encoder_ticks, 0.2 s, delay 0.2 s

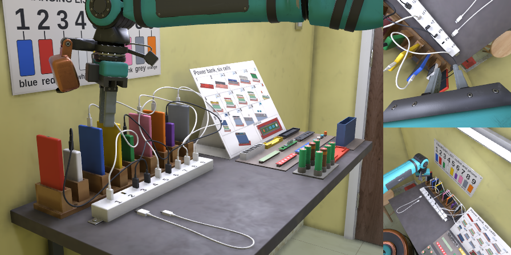R joints -26 7 86 4 83 -47, 670 311 204, 4 10 -99, -95 31 0, 30. Base. Camera -55 753 384, 71 -67 -23, -69 -73 -1
1756,2123,3022,2098,2993,1518,30,0,0,2048

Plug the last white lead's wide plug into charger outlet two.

1778,1998,3231,2187,2708,1706,30,0,0,2048
